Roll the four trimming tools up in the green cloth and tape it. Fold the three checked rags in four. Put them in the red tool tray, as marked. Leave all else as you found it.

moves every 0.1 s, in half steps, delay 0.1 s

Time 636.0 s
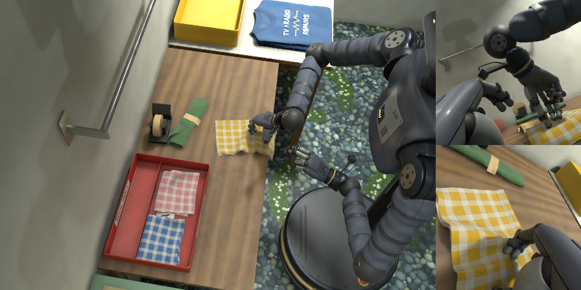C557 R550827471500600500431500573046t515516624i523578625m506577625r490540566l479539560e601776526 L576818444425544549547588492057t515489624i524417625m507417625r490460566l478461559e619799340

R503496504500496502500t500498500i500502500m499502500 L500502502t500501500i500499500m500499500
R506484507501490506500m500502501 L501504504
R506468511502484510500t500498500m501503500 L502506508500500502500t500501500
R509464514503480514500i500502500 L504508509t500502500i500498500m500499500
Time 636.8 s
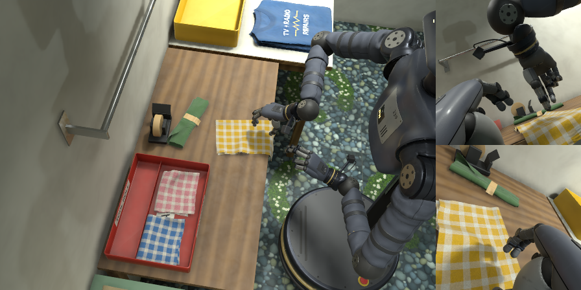C557 R553818475482598502419484556053t515513624i523581625m506581625r490540566l479539560e606771536 L577821446424542550545589493061t515491624i524415625m507415625r490460566l478461559e620800343

R528488519503482526500e539478539 L502510510500500502500i500499500
R532490518503482526500t500498500i500502500m500502500e542482536 L502512508500500502500t500502500i500498500m500498500
R534492517503482526500e546484534 L502512508500500502500t500501500i500499500m500499500
R534494517504482528500t500498500i500502500m500502500e547484531 L502512508500500502500t500502500i500498500m500498500
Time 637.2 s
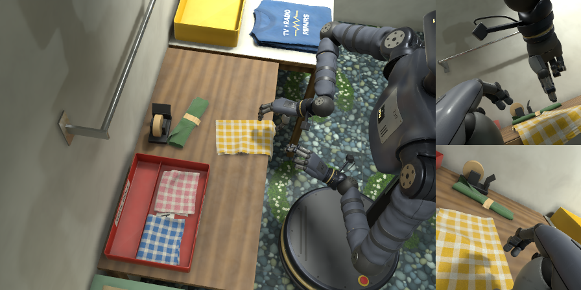C557 R559816479464593501417467545057t515511624i524583625m506583625r490540566l479539560e614767544 L577823448424541550544590493065t515493624i524413625m507413625r490460566l478461559e620801346

R536496515506482527500m500501500 L502510508500500502500i500499500m500499500
R535498513505482525500t500498500i500502500m500502500 L500512508500500502500t500502500i500498500m500498500
R533498514503482526500m500501500 L499512506500500502500i500499500
R533500512504482528500t500498500i500502500m500502500 L499512506500500502500t500502500i500498500
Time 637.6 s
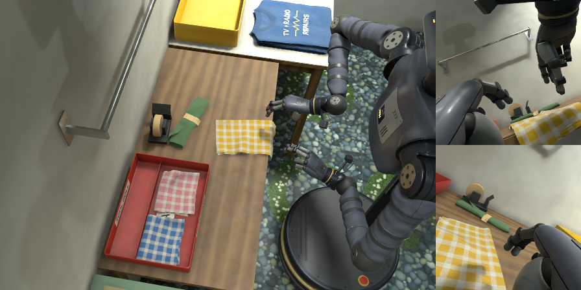C557 R566814482447584498420450532061t515509624i524585625m507585625r490540566l479539560e624764551 L578825450423540550542590494068t515494624i524412625m507412625r490460566l478461559e620802348

R533504510502484528500i500501500 L501512506500500502500t500501500i500499500
R534506507502484528500t500498500i500502500m500502500 L499512506500500502500t500502500i500499500m499498500
R536510507502484528500i500501500m500501500 L499512506500500502500t500501500m499499500
R538514506502482528500t500497500i500502500m500502500 L497512507500500502500t500502500i500498500m500498500
